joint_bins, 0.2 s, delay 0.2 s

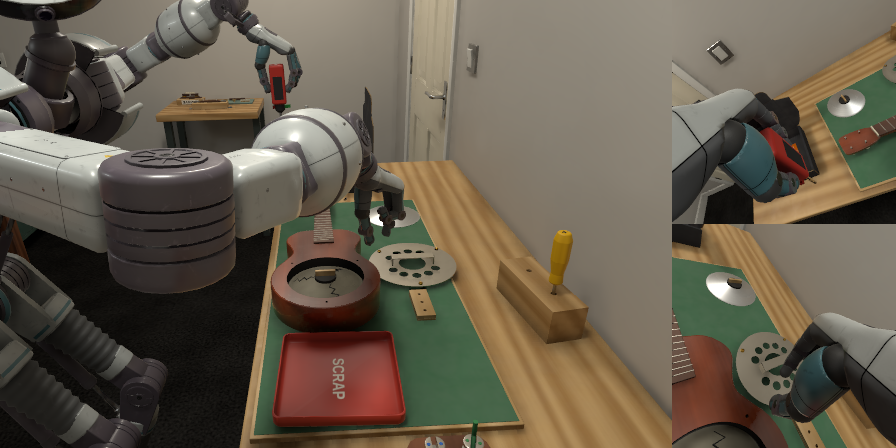R joints 119 37 -97 111 64 -54 41, 711 35 132, 1 0 -100, 75 66 1, 17, tips 21 30 154, 23 80 155, 9 54 93. L joints 132 109 -76 129 86 -81 29, 458 545 348, 0 -1 -100, -99 -15 0, 36, tips 21 -26 153, 30 -82 155, 6 -83 154. Torso joints 424. Base. Camera 641 -881 585, -2 90 -43, 100 1 -2

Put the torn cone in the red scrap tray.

127 136 129 131 154 135 82 20 128 128 128 128 129 129 127 128 129 128 128 128 128 128 128 128 46 128 128 128 128 128 128 128 128 128 128 128 128 128
